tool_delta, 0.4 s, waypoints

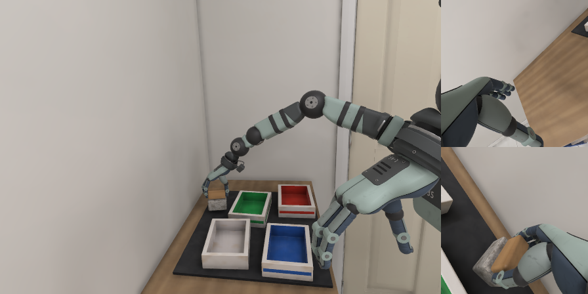R -44 464 1028, 1 100 -1, -100 1 3, 61, tips 12 4 104, 17 77 105, 3 77 105, -10 72 102. L 154 217 304, 0 100 0, 100 0 -3, 81, tips 13 10 103, 18 -89 104, 3 -89 105, -11 -90 102. Base. Camera 547, -2 26 96, 100 7 0

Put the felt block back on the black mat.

R500499518499500500485t501523498i500486500m500493500r500500500 L500501500500500500500 B500500500
